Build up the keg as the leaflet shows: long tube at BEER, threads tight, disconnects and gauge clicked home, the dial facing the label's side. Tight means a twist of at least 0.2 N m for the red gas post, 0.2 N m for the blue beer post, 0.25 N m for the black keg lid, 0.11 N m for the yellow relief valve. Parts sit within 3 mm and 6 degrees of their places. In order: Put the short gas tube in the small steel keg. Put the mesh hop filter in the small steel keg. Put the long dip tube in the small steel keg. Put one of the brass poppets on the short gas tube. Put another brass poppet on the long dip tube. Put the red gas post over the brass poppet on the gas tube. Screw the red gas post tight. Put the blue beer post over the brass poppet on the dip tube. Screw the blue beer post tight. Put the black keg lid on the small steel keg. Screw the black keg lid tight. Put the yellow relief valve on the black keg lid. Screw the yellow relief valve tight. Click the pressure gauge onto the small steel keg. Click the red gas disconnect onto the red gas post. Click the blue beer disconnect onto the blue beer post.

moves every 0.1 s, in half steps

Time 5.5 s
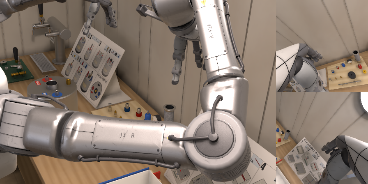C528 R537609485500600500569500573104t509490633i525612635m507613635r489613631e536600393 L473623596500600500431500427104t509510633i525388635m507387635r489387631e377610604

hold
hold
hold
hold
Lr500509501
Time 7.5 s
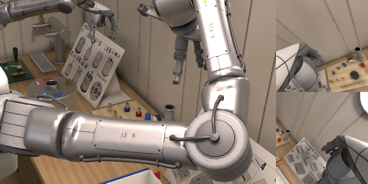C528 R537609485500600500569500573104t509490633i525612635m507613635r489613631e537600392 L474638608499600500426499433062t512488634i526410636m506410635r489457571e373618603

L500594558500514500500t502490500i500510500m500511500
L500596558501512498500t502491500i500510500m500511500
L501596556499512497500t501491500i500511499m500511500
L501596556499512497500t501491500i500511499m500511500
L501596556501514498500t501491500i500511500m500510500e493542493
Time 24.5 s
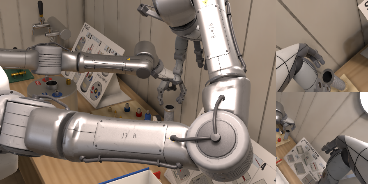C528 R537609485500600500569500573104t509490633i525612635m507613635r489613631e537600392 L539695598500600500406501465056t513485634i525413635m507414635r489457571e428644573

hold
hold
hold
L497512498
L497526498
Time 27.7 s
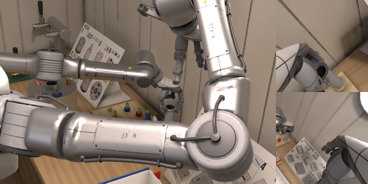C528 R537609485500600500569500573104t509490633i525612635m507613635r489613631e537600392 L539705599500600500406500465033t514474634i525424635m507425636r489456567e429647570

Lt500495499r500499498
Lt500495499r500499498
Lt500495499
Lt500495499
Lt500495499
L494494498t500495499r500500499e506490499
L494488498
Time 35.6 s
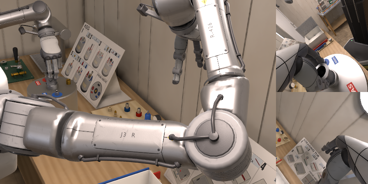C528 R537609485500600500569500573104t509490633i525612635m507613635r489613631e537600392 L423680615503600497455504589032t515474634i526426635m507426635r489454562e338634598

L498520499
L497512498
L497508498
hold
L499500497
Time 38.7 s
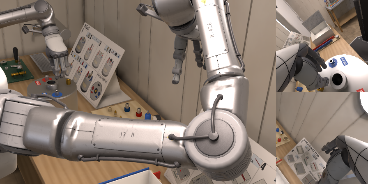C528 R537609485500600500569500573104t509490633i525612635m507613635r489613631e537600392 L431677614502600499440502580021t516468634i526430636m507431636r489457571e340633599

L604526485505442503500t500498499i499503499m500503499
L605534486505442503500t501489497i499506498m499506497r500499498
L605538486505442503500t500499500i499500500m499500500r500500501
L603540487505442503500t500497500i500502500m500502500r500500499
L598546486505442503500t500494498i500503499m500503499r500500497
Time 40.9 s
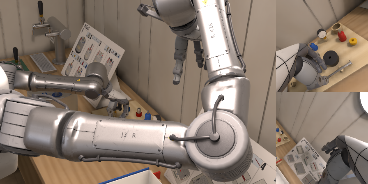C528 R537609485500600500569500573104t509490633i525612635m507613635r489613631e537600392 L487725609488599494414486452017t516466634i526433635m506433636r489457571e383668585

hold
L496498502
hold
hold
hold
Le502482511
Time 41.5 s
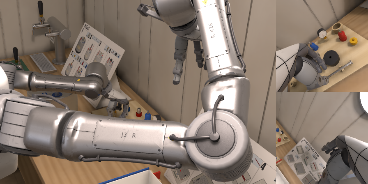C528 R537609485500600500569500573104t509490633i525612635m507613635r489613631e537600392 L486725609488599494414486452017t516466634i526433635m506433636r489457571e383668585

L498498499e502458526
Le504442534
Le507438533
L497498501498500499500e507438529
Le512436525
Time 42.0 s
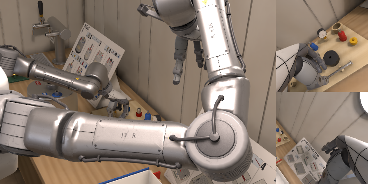C528 R537609485500600500569500573104t509490633i525612635m507613635r489613631e537600392 L487726609488599494414486452017t516466634i526433635m506433636r489457571e383654593

Le514446519
hold
hold
hold
L494514501
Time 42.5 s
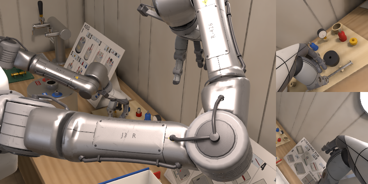C528 R537609485500600500569500573104t509490633i525612635m507613635r489613631e537600392 L487725609488599493414486452017t516466634i526433635m506433636r489457571e384647595

L492530504501500498500
L494538506
L494534506502500497500
L495526504
L494518501
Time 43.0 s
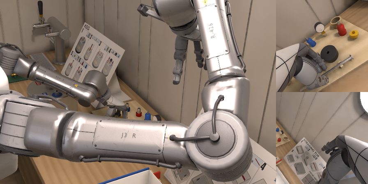C528 R537609485500600500569500573104t509490633i525612635m507613635r489613631e537600392 L486734610489599494413488452017t516466634i526433635m506433636r489457571e384653593

L498510499
L498506499
hold
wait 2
L497498498t501496500i500504500m500504500
Lt501495500i500505500m500506500
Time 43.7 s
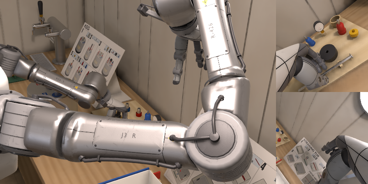C528 R537609485500600500569500573104t509490633i525612635m507613635r489613631e537600392 L486735610489599494413488452016t516466634i526434636m506433636r489457571e384654593

Lt501495500i500505500
Lt501495500i500506500m500506500
Lt501496500i500506500m500506500
Lt500501500i500506500m500501500
Lt500496499i499502499m500502498
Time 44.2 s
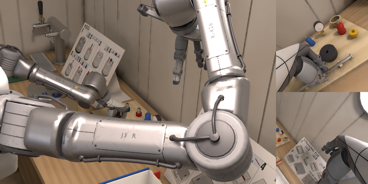C528 R537609485500600500569500573104t509490633i525612635m507613635r489613631e537600392 L486735610489599495413488452005t516461635i526441636m507440637r489457571e384654593

Lt501491497i498503498m500504497r500500498
Lt502485495i498505497m500507496r500500497
Lt501486495i499506497m500506497r500500497
Lt501487496m499507497r500500497
Lt501487496i499507498r500500497
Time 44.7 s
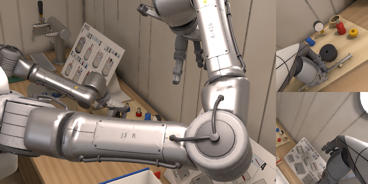C528 R537609485500600500569500573104t509490633i525612635m507613635r489613631e537600392 L486735610489599494413488452003t517459634i526441635m507441635r489456568e384654593

Lt501488496r500500497
Lt501487496r500500497
Lt501487496r500499497
Lt501487495r500499497
Lt501487495m500506497r500499497
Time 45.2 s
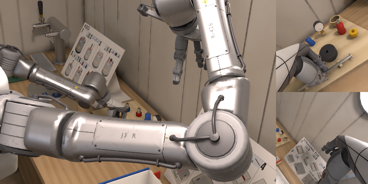C528 R537609485500600500569500573104t509490633i525612635m507613635r489613631e537600392 L486735610489599494413488452003t517460634i526441636m506441635r489456563e384654593

Lt501487495
Lt501487496r500499498
L496496499t501487496
L496488499t501487496r500498499
L498480499498500499500t501487496e504484505
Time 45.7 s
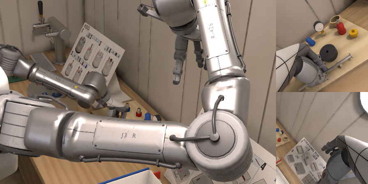C528 R537609485500600500569500573104t509490633i525612635m507613635r489613631e537600392 L485735610489599495413488452003t517460634i526441636m507441635r489454560e384653593

L498472499t501487496
L496460502495492497500t501487496
L495448504487482491500t501487496
L495438504481474485500t501487495
L493436503480472484500t501487495
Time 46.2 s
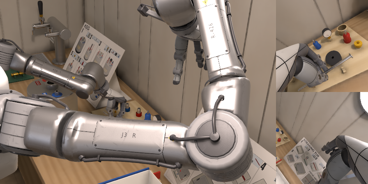C528 R537609485500600500569500573104t509490633i525612635m507613635r489613631e537600392 L485724610497599486418489443003t517460634i526441636m507441635r489453560e379649596

L492434502481470482500t501487496
L490436501481470482500t501487496e467488509
L487436501482470481500t501487496
L487434498483472479500t501487496m500506498
L484436499485472480500t501487496
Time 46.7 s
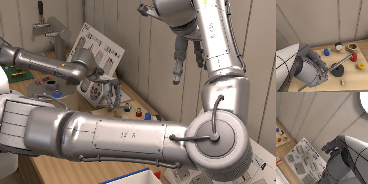C528 R537609485500600500569500573104t509490633i525612635m507613635r489613631e537600392 L484707610519594471435491425003t517460634i526441636m507441635r489453560e368647598

L481436499486470478500t501487496
L478438497487470477500t501487496
L474438495487470477500t501487496
L473440494490472476500t501487496m499506497
L470442492490472476500t501487495e455514492
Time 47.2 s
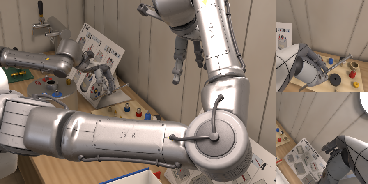C528 R537609485500600500569500573104t509490633i525612635m507613635r489613631e537600392 L480690610546584470455492411003t517460634i526441636m507441636r489453560e355650597

L468444490492472476500t501487495e453518488
L465446491493470474500t501487495e456524483
L461448490493470474500t501487496e457532478
L456450487495470475500t501487496e458536477
L454454486498472474500t501487496e460538473
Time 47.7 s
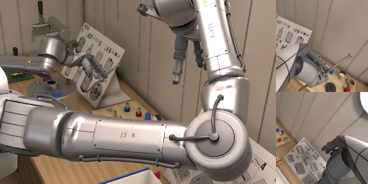C528 R537609485500600500569500573104t509490633i525612635m507613635r489613631e537600392 L471675608570569481480494402003t517460634i526441636m507441636r489453560e343656592

L452458485499472473500t501487495
L450462485499470473500t501487495
L446464483501470474500t501487496
L445466482502470475500t501487496i498507497
L445470482505470474500t501487496e478550457
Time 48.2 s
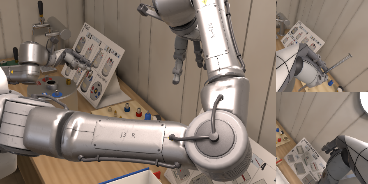C528 R537609485500600500569500573104t509490633i525612635m507613635r489613631e537600392 L459664605586550502505496400003t517460634i526441636m507441636r489453560e333668583

L442474483506470473500t501487496e481552453
L442476483508470474500t501487496i498506498e484556448
L443480481508470474500t501487496e491558446
L443480481509470475500t501487496e495562439
L441486480511470476500t501487495i499507497e502578417
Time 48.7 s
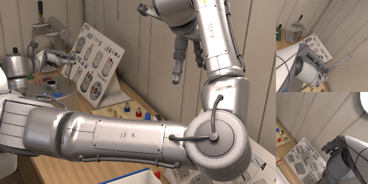C528 R537609485500600500569500573104t509490633i525612635m507613635r489613631e537600393 L444657602591528529531498405003t517460634i525441636m506441636r489453560e328681569

L438492480511470476500t501487496e505582402
L442504483513470477500t501487495e507582389
L448520484514470478500t501487496e507576377
L461532486513474480500t501487496e512566378
L478536490510480485500t501487496e520554391
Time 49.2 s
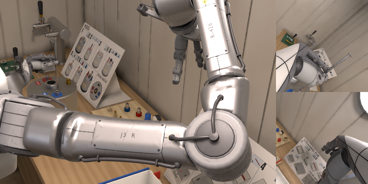C528 R537609485500600500569500573104t509490633i525612635m507613635r489613631e537600393 L429658599584507553553499416003t517460634i526441635m506441636r489453560e329701541

L492532494508486491500t501487496e523540415
L498526496506490494500t501487496e521526440
L499516497t501487496e513514463
L498508499501498498500t500487496e506506484
Lt500487496
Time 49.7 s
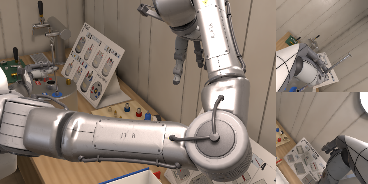C528 R537609485500600500569500573104t509490633i525612635m507613635r489613631e538600393 L429663598580500560560500420003t517460634i526441635m506441636r489453560e333707527

Lt500487496
Lt500487496
Lt500487496
Lt500487496
L499498502t500487495
L499500504498500503500t500487495
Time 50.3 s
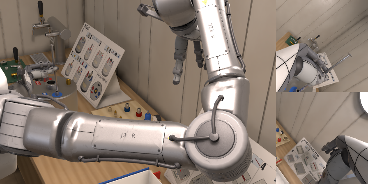C528 R537609485500600500569500573104t509490633i525612635m507613635r489613631e538600393 L429663599580500560560500420003t517460634i526441635m506441636r489453560e333707527

L498500506t500487495
L498500506498500503500t500487496
Lt500487496
L497500501t500487496
L497504501t500487496
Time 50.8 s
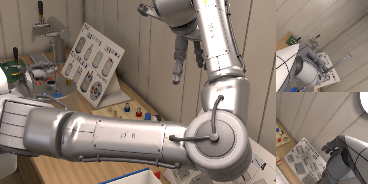C528 R537609485500600500569500573104t509490633i525612635m507613635r489613631e537600393 L429664600580503560560501420003t517460634i526441635m506441636r489453560e333706528

L497508501t500487496i498506498
L498510499t500487495
Lt500487495
Lt500487496
Lt500487496
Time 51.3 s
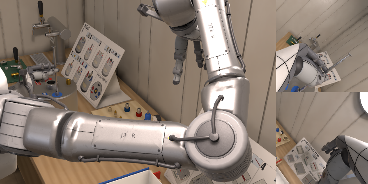C528 R537609485500600500569500573104t509490633i525612635m507613635r489613631e537600393 L429665600580503560560500420003t517460634i525441635m506441636r489453560e333707527

Lt500487496
L496500499t500487496
L496508499t500487496
L497520501t500487496
L497530501t500487496
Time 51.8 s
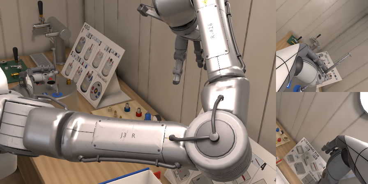C528 R537609485500600500569500573104t509490633i525612635m507613635r489613631e537600393 L429668600580503560560501420003t517460634i525441635m506441636r489453560e332707526

L498538499t500487496e495504472
L498540499t499487496e504510455
L497542501t499487496e512514443
L496538499t499487496e512512446
L497532498t499487496e506506466
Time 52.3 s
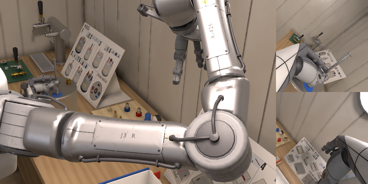C528 R537609485500600500569500573104t509490633i525612635m507613635r489613631e538600393 L429679600580503560560500420003t517460635i525441636m506441636r489453560e333709515

L498522499500500500500t499487496
L497514501t499487496
Lt499487495
Lt499487495
Lt499487495
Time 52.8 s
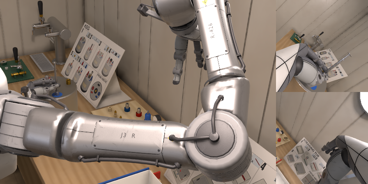C528 R537609485500600500569500573104t509490633i525612635m507613635r489613631e538600393 L429681600580503560560501420003t517460634i525441636m506441636r489453560e332709513

Lt499487496
Lt499491497i500505498m500504498
Lt500497499i500501499m500501499
Lt500501500i500499500m500499500
hold
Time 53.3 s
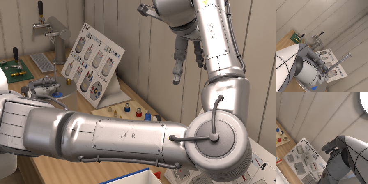C528 R537609485500600500569500573104t509490633i525612635m507613635r489613631e538600393 L429681600580503560560501420005t517461634i526440635m507440636r489453560e332709513

Li499499500m500499500
Lt500501500i500499500m500499500
Lt500503500i500496500m500496500
Lt499507500i500493500m500493500r500502504
Lt499505500i500494500r500501505
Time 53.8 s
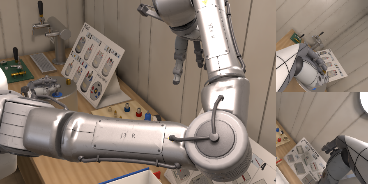C528 R537609485500600500569500573104t509490633i525612635m507613635r489613631e538600393 L429681600580503560560501420013t516465635i525436635m507436636r489454561e332709513

Lt500502500r500501506
Lr500501506
Lr500501505
Lr500502504
hold
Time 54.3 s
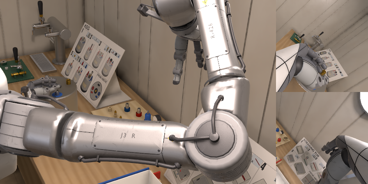C528 R537609485500600500569500573104t509490633i525612635m507613635r489613631e538600393 L429681600580503560560501420018t516467635i525432635m507432636r489456570e332709513

L497498501
L497496501r500500501
hold
L498494499
L498490499
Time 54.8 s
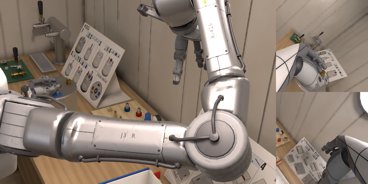C528 R537609485500600500569500573104t509490633i525612635m507613635r489613631e538600393 L429681600580503560560501420018t516467635i525432635m507432636r489457571e333709513

L498480499
L497468501500502500500
L501454506497506505500
L508450513493514510500e502492559
L524468526490524515500e486480589
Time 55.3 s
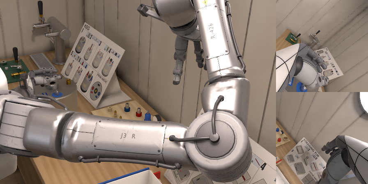C528 R537609484500600500569500573104t509490633i525612635m507613635r489613631e538600393 L431671601584509554554501416018t516467635i525432635m507432636r489457571e334709519

L534492535488532521500e476468607
L539504538488536525500e471456615
L541508539489536527500e470444620
L541512539489536527500e471434618
L540514537491536528500e475424616
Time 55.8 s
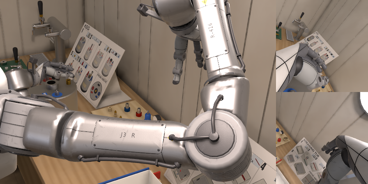C528 R537609485500600500569500573104t509490633i525612635m507613635r489613631e537600393 L443674610592532523524501403019t516467635i525432635m507432636r489457571e327697548

L540514537495536528500e479416614
L539516538497536529500e487410609
L541516539497538529500
L542516538498538528500
L542516538500536529500
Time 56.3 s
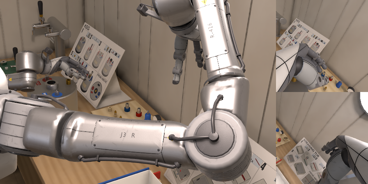C528 R537609485500600500569500573104t509490633i525612635m507613635r489613631e537600392 L455680618583555492490501400019t516467635i525432635m507432636r489457571e326674574

L540518537504536529500
L542518535507536529500
L542520535508536527500
L542522535508536527500
L542524535511536527500
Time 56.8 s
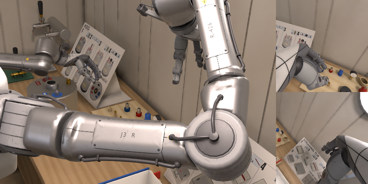C528 R537609485500600500569500573104t509490633i525612635m507613635r489613631e537600392 L466687626561574472458500409019t516467635i525432635m507432636r489457571e336652592

L541526532512536525500
L539528531515534524500
L539532528518534524500e582444528
L538534526519536522500e586452522
L535534523520536521500e591468515
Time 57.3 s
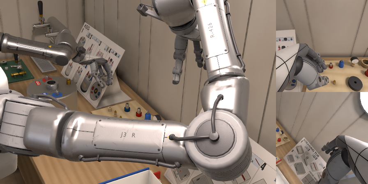C528 R537609485500600500569500573104t509490633i525612635m507613635r489613631e537600392 L475697634534588468431501428019t516467635i525432635m507432636r489457571e355636601

L533538519520536521500e586484505
L529542517523534520500
L527544513525536517500
L523548513526536515500
L519552508526536515500
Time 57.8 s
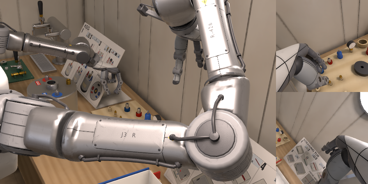C528 R537609485500600500569500573104t509490633i525612635m507613635r489613631e537600392 L482710639511597479411500454019t516467635i525432635m507432636r489457571e375636600

L516552506525534512500
L511552502527534511500
L504548501524532507500
L501540498521526504500
L499528497515516503500
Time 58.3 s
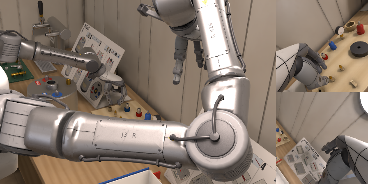C528 R537609485500600500569500573104t509490633i525612635m507613635r489613631e537600392 L484722640501600498402500480019t516467635i525432635m507432636r489457571e386642597

L498516496508508503500
L497506498
L497502498
hold
L498498499
hold
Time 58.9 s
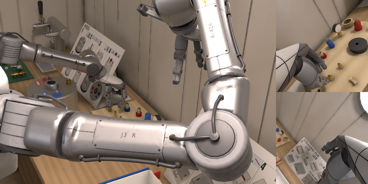C528 R537609485500600500569500573104t509490633i525612635m507613635r489613631e537600392 L484724640500600500402500482019t516467635i525432635m507432636r489457571e387643596

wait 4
L498496496
hold
hold
L497500498
L497512498
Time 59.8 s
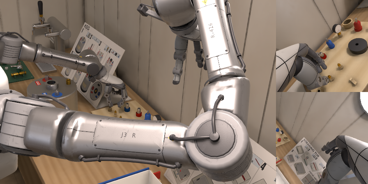C528 R537609485500600500569500573104t509490633i525612635m507613635r489613631e537600392 L484724640500600500402500482019t516467635i525432635m507432636r489457571e387643596

L497526498
L497534498
L496532499501500498500
L497524498
L497516498
